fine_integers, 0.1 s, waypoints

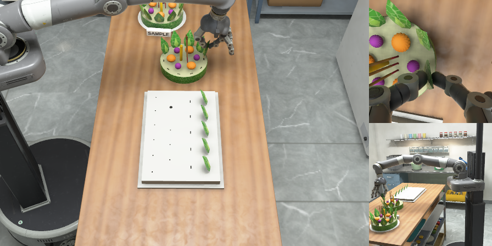R 799 -100 125, -6 20 -98, 94 -33 -13, 3, tips 0 -16 175, 30 95 176, 0 10 178, -30 96 176. Base. Camera 183 -1234 1293, 25 55 -80, 92 -40 1
79901,-9990,12480,-24059,-16848,-1009,281,0,-1610,17542,3034,9485,17591,0,1001,17782,-3035,9584,17584,0,0,0

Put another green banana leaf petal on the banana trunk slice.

80015,-9991,11664,-24060,-16727,-1090,51,0,-917,17294,3034,9556,17592,0,-61,17359,-3034,9561,17593,1,-4,0
